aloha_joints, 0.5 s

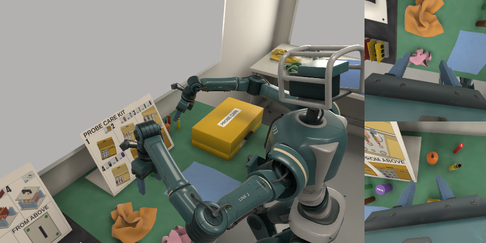R joints 91 16 -84 66 -104 75 -149, 643 -53 955, 39 14 -91, 33 -94 0, 49. L joints 129 80 -106 102 -79 110 -157, 380 441 1048, 1 1 -100, 0 -100 -1, 69. Torso joints 332. Base. Camera -109 932 1753, 49 -67 -56, -81 -59 0
[2.247, 1.390, -1.853, 1.772, -1.384, 1.913, -2.741, 0.63, 1.590, 0.279, -1.471, 1.144, -1.815, 1.308, -2.597, 0.45, 0.332, 0.000, 0.000, 0.000]

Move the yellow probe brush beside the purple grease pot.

[2.247, 1.390, -1.854, 1.771, -1.384, 1.913, -2.741, 0.63, 1.603, 0.262, -1.464, 0.842, -1.756, 1.345, -2.803, 0.45, 0.332, 0.000, 0.000, 0.000]
